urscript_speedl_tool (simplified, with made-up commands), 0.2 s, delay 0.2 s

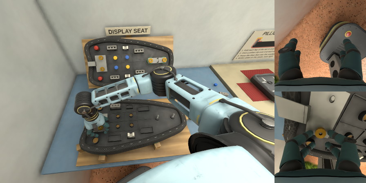R -188 564 214, 3 100 -8, 92 0 38, 35, tips 18 -25 131, 19 26 131, -19 22 130, -19 -22 131. L -284 967 -219, 0 100 0, 54 0 84, 112, tips 19 66 131, 19 -66 131, -19 -66 131, -19 66 131. Base. Head -29 50. Camera 1452, 0 77 64, 100 0 0

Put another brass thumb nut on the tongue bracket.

right: speedl(in_tool([-0.020, 0.111, -0.087, -0.01, 0.00, -0.13]), a=5)
right: rq_move(165)
right: set_thumb([0.000, 0.000, 0.000])
right: set_index([0.000, 0.000, 0.000])
right: set_middle([0.000, 0.000, 0.000])
right: set_ring([0.000, 0.000, 0.000])
left: speedl(in_tool([0.000, 0.000, 0.000, 0.00, 0.00, 0.00]), a=5)
left: rq_move(0)
left: set_thumb([0.000, 0.000, 0.000])
left: set_index([0.000, 0.000, 0.000])
left: set_middle([0.000, 0.000, 0.000])
left: set_ring([0.000, 0.000, 0.000])
set_base([0.000, 0.000, 0.00])
set_head([0.00, 0.00])
